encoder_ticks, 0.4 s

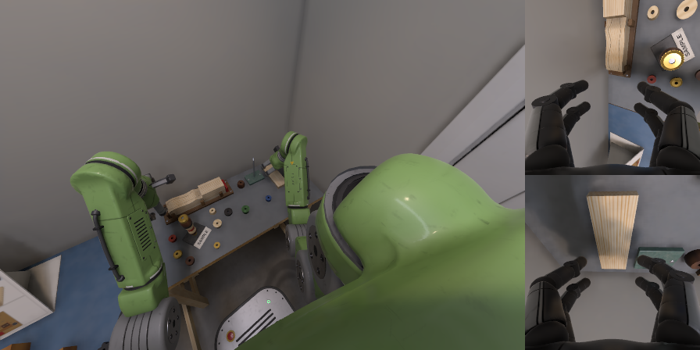R joints 33 0 32 96 146 127 21, 518 -422 65, 46 -7 -89, 7 100 -4, 71, tips 19 -44 146, 18 43 146, -18 44 146, -18 -44 146. L joints -22 -9 74 77 102 156 124, 530 59 211, 46 0 -89, -89 8 -46, 70, tips 18 43 146, 18 -43 147, -18 -43 146, -18 43 147. Torso joints 677. Base. Camera 95 -47 679, 52 -38 -77, -59 -81 0
2418,2043,2412,3143,3704,3497,2282,71,19,-44,146,18,43,146,-18,44,146,-18,-44,146,1794,1950,2884,2923,3213,3820,3460,70,18,43,146,18,-43,147,-18,-43,146,-18,43,147,677,0,0,2048

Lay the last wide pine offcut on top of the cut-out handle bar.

2417,2029,2440,3122,3710,3485,2288,72,19,-43,146,18,43,146,-18,43,146,-18,-43,146,1939,1783,2889,3098,3414,3710,3478,70,18,43,146,18,-43,147,-18,-43,146,-18,43,147,676,0,0,2048
